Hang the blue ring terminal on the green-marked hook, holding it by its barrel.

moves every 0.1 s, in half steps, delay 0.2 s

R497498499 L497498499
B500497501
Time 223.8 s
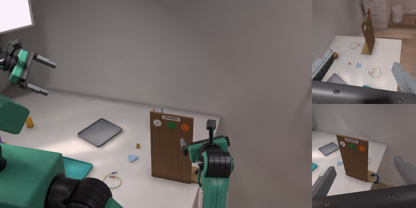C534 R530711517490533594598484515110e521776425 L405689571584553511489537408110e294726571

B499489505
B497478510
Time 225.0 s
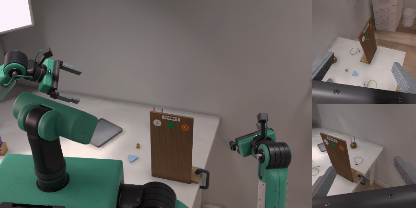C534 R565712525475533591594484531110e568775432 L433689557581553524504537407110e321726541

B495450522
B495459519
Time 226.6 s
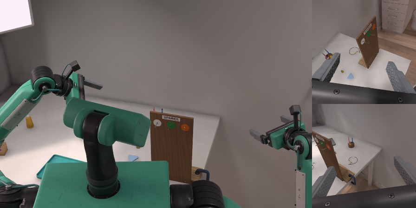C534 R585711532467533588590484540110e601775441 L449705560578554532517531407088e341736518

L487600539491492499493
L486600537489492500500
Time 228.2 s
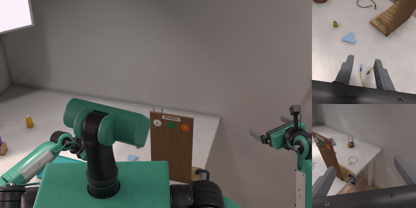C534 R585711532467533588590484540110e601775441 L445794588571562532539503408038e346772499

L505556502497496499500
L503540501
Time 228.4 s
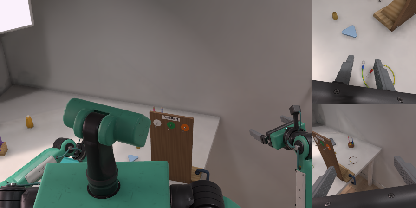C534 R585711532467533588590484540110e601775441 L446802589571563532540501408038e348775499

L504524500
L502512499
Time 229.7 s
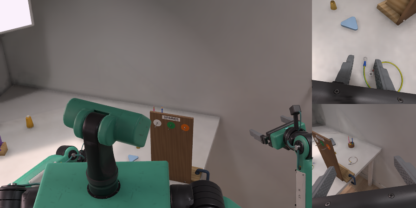C534 R585711532467533588590484540110e601775441 L446808589571563532541500409038e350777498

L506508498500502500483
L506508500
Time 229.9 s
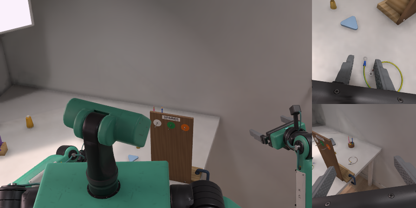C534 R585711532467533588590484540110e601775441 L447808589571563532541500409029e350777498

L506508500500502500493
L504508499500502500500
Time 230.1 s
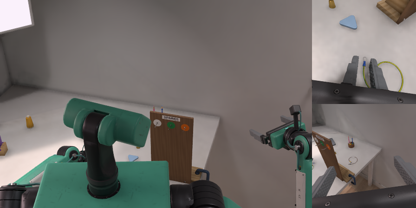C534 R585711532467533588590484540110e601775441 L448810589571563531540500409021e351777498

L504508499
L504508499
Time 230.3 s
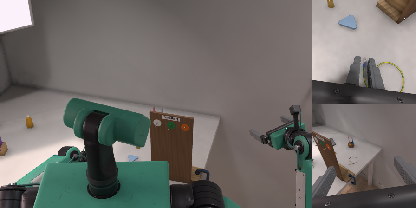C534 R585711532467533588590484540110e601775441 L448810590571563531540500408014e352777498

L504510499
L502510499
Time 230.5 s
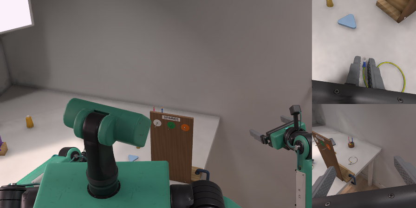C534 R585711532467533588590484540110e601775441 L449811590571563531540500408014e352778499

L502508499
L501506497
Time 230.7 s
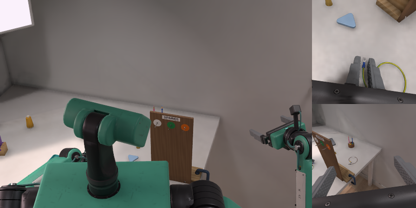C534 R585711532467533588590484540110e601775441 L449813590571563531540500408014e353778499

L501506497
L500506500
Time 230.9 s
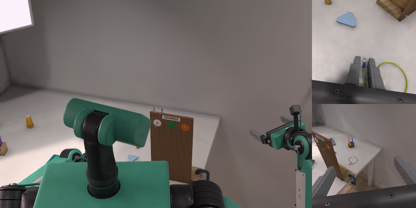C534 R585711532467533588590484540110e601775441 L450814590571563531540500408014e354779499

L497498499
hold
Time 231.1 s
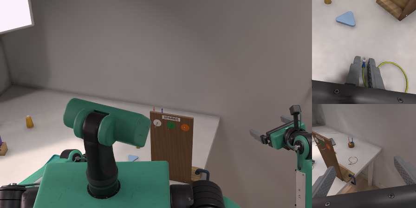C534 R585711532467533588590484540110e601775441 L450814590571563531540500408014e354779498

hold
hold
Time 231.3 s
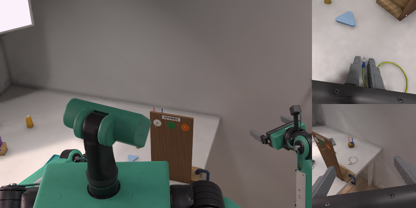C534 R585712532467533588590484540110e601776441 L450814590571563531540500408014e354779498

hold
hold
L499498498500500500486
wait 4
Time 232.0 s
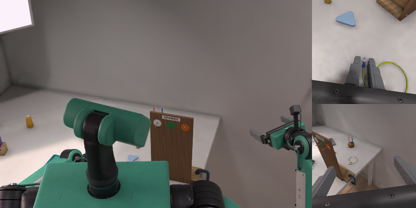C534 R585711532467533588590484540110e601775441 L450814590571563531540500408014e354779498

hold
hold
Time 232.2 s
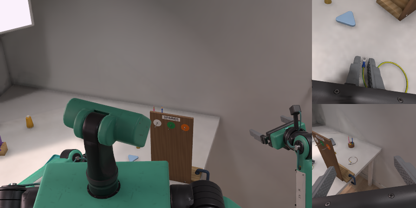C534 R585711532467533588590484540110e601775441 L450814590571563531540500408008e354779498

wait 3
L511482494504502499500
L524464489507504495500
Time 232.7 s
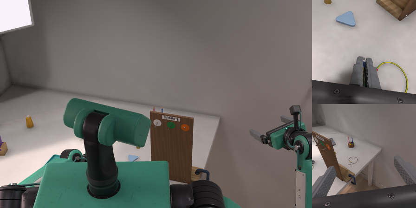C534 R585711532467533588590484540110e601775441 L450814590571563531540500408005e354779499

L538448481513508489500
L546436474519510482500
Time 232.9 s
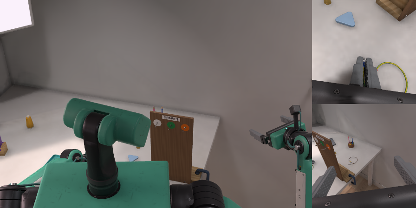C534 R585711532467533588590484540110e601775441 L451812589572562531539501408005e354778499

L550430468524510478500
L551426466528510479500
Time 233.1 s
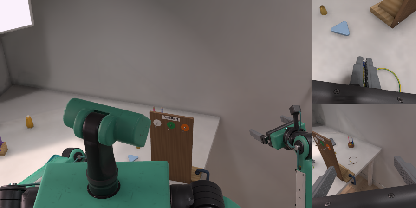C534 R585711532467533588590484540110e601775441 L454808588575559531537503407005e354779498

L550426464530508478500
L548428463531506480500
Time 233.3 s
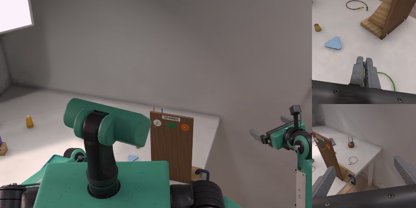C534 R585711532467533588590484540110e601776441 L461798583581548534533510406005e354781496

L545432460531504480500
L543430460533502481500
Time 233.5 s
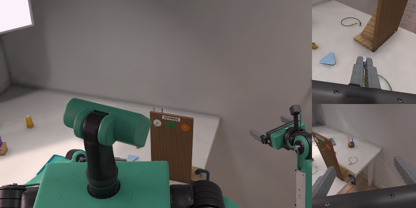C534 R585711532467533588590484540110e601775441 L467791580585537536532518407005e355783493

L541432456533498481500
L541432455534494483500
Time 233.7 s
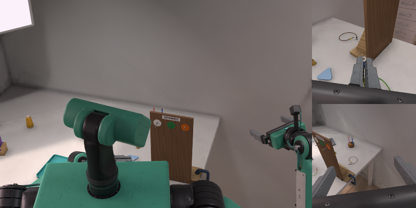C534 R585711532467533588590484540110e601775441 L470785577587530538532524408005e355784492

L542432454534490483500
L542432452533488485500
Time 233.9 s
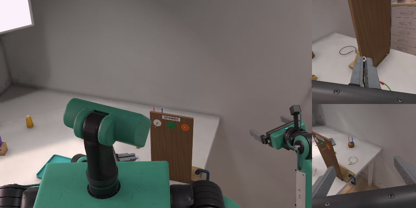C534 R585711532467533588590484540110e601775441 L475778572589519542534533412005e357787489

L542430452531486486500
L541428455532484488500
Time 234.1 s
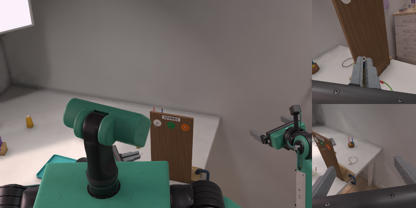C534 R585711532467533588590484540110e601775441 L479771567588508547540542418005e361792485

L537428462528482489500
L534432472524482491500
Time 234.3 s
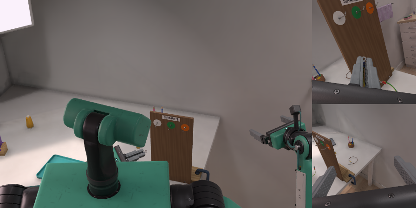C534 R585711532467533588590484540110e601775441 L484763562586498551546549426005e370798479

L529444493519484493500e602524463
L525456510515488494500e592514478
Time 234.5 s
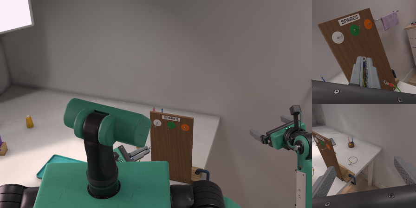C534 R585711532467533588590484540110e601775441 L488756558582488556553555435005e381804472

L516472520509490496500e567506491
L509484518507494497500e544500498
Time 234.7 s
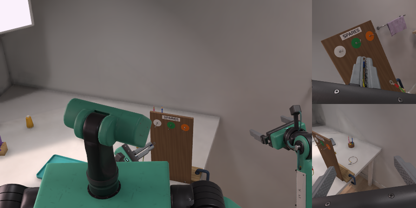C534 R585711532467533588590484540110e601775441 L492748558577481561559558444005e396807467

L504492509e522498500
Le507500502
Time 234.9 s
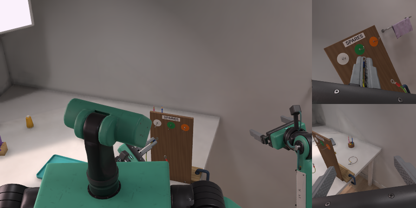C534 R585712532467533588590484540110e601775441 L494746560575478563561559448005e401807466

hold
hold
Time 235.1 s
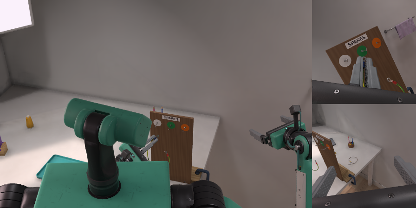C534 R585711532467533588590484540110e601775441 L494745561574477563562560449005e402807466

hold
hold
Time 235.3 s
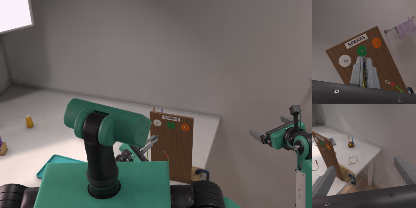C534 R585711532467533588590484540110e601775441 L494745561574477563562560449005e402807466

hold
hold
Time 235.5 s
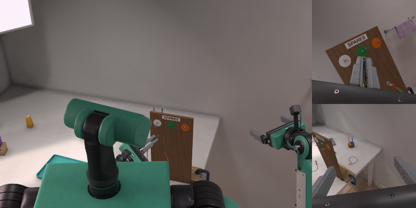C534 R585711532467533588590484540110e601775441 L494745561575477563562560448005e402807466

hold
hold
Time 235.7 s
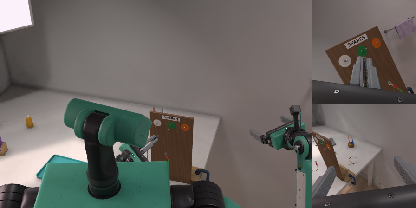C534 R585711532467533588590484540110e601775441 L494745561575477563562560448005e402807466

hold
hold
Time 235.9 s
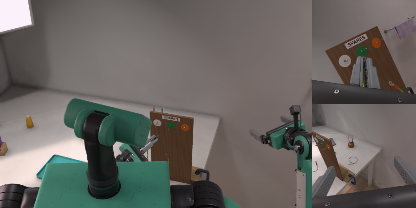C534 R585711532467533588590484540110e601775441 L494745561575477563562560448005e402807466

L508494503
L518490508e536496504
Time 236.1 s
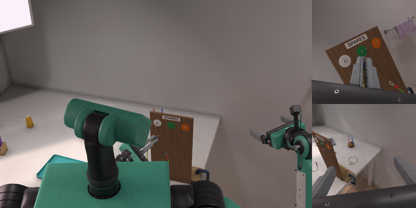C534 R585711532467533588590484540110e601775441 L494745561575477563562560448005e402807467

L528486511e552496502
L532486511
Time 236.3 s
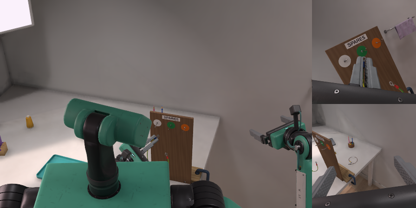C534 R585711532467533588590484540110e601775441 L495745562575477562562560449005e405807467

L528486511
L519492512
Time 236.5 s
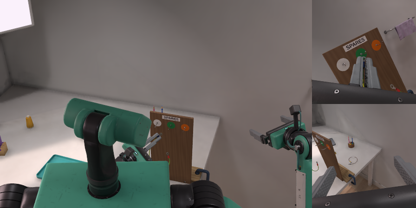C534 R585711532467533588590484540110e601775441 L498744563575477562562560448005e408807467

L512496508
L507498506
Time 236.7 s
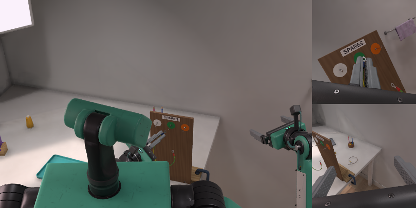C534 R585712532467533588590484540110e601775441 L502742565575477563562560448005e413806469

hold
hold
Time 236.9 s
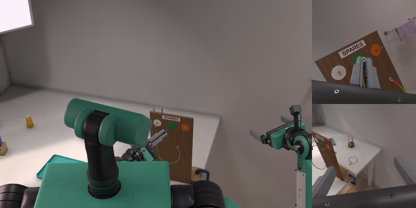C534 R585712532467533588590484540110e601775441 L503742566575477563562560448005e414805470

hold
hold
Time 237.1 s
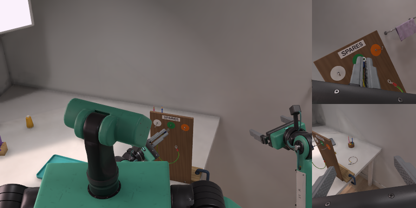C534 R585711532467533588590484540110e601775441 L504742566575477563562560448005e414805470

hold
hold
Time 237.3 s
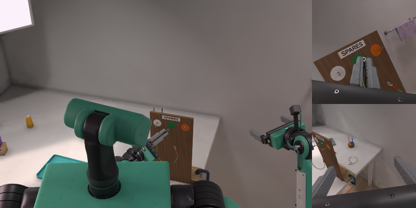C534 R585711532467533588590484540110e601775441 L504742566575477563562560448005e414805470

hold
L501498502504502499500
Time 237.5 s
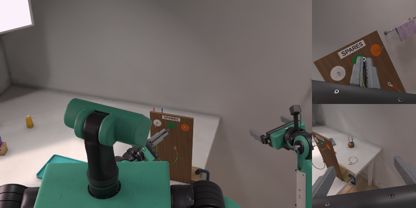C534 R585711532467533588590484540110e601775441 L504742566575477563562560448005e414805470

L501498504505504496500
L500498504507506495500
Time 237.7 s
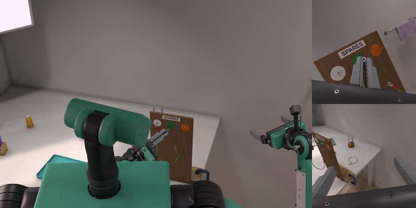C534 R585711532467533588590484540110e601775441 L504742566575477562562560449005e413805471

L500500504507506495500
L500502506507504495500
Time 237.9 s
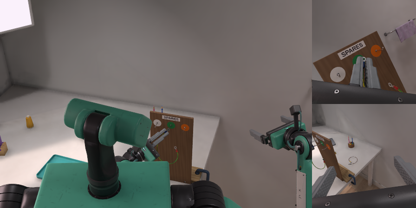C534 R585711532467533588590484540110e601775441 L504742567575475561562560449005e412805472

L500504506505504496500
L500504504
